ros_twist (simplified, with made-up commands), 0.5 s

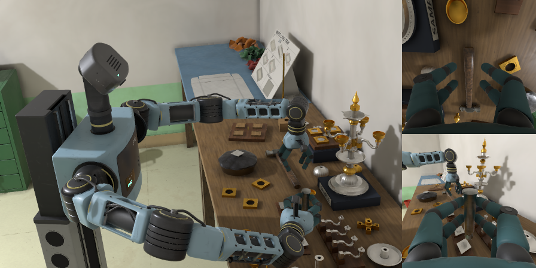R 615 -41 185, 26 96 -4, 97 -26 3, 14, tips 18 -14 131, 19 17 130, -19 16 130, -19 -15 130. L 604 344 83, -2 5 -100, -96 -27 0, 41, tips 18 29 131, 19 -29 131, -19 -29 131, -19 29 131. Base. Camera 528 -1170 967, -15 88 -45, 99 13 -6

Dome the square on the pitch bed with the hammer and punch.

right_twist: {linear: {x: 0.000, y: 0.000, z: 0.000}, angular: {x: 0.00, y: 0.00, z: 0.00}}
right_gripper: {position: 0.000}
right_thumb: {thumb_x: 0.000, thumb_y: 0.000, thumb_z: 0.000}
right_index: {index_x: 0.000, index_y: 0.000, index_z: 0.000}
right_middle: {middle_x: 0.000, middle_y: 0.000, middle_z: 0.000}
right_ring: {ring_x: 0.000, ring_y: 0.000, ring_z: 0.000}
left_twist: {linear: {x: -0.002, y: 0.001, z: -0.107}, angular: {x: 0.00, y: 0.00, z: 0.00}}
left_gripper: {position: 0.041}
left_thumb: {thumb_x: 0.000, thumb_y: 0.000, thumb_z: 0.000}
left_index: {index_x: 0.000, index_y: 0.000, index_z: 0.000}
left_middle: {middle_x: 0.000, middle_y: 0.000, middle_z: 0.000}
left_ring: {ring_x: 0.000, ring_y: 0.000, ring_z: 0.000}
cmd_vel: {linear: {x: 0.000, y: 0.000}, angular: {z: 0.000}}
